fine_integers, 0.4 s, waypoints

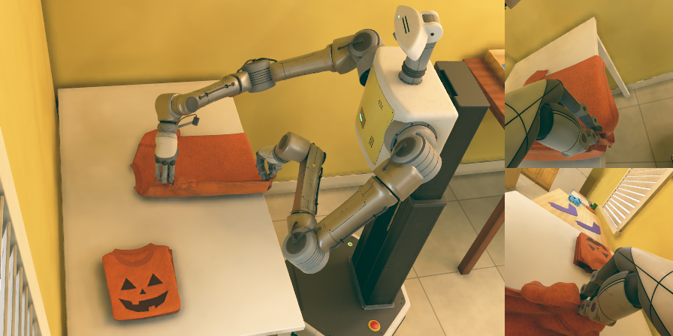R 717 -45 880, 4 21 -98, 16 96 22, 0, tips 17 42 135, 26 55 136, 6 56 136, -11 51 132. L 377 -78 853, -5 9 -99, -48 87 11, 0, tips 18 -47 133, 28 -57 137, 3 -51 135, -12 -50 131. Base. Camera 811 1280 2365, -18 -66 -72, -98 14 12
71747,-4464,88009,2508,30925,3380,0,1705,4197,13494,2581,5548,13600,587,5588,13575,-1130,5115,13166,37654,-7782,85255,7744,-30119,-1600,0,1809,-4735,13319,2775,-5695,13659,314,-5097,13479,-1152,-5040,13121,0,0,0

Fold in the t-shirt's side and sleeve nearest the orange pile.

72116,-8528,87364,1847,30748,4902,0,2278,8204,11431,1943,3306,12466,547,4377,12890,-1130,5181,13081,37933,-10348,84717,6479,-30181,-2873,0,2176,-8065,11479,1844,-3173,12435,552,-4071,12824,-1153,-5199,13150,5,-1,1
